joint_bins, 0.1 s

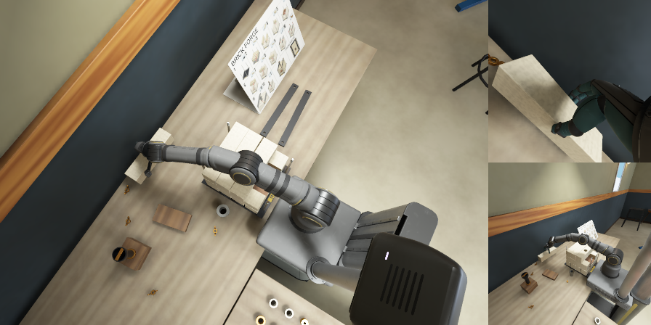R joints -2 68 23 45 -46 38 34, 710 110 86, -1 -5 -100, 100 -2 -1, 51, tips 13 8 105, 18 72 105, 3 72 105. Torso joints 581. Base. Camera 203 229 1243, 14 -23 -96, -86 -51 0

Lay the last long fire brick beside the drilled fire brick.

132 112 132 144 126 130 133 115 128 128 128 128 128 128 128 128 128 128 128 128 128
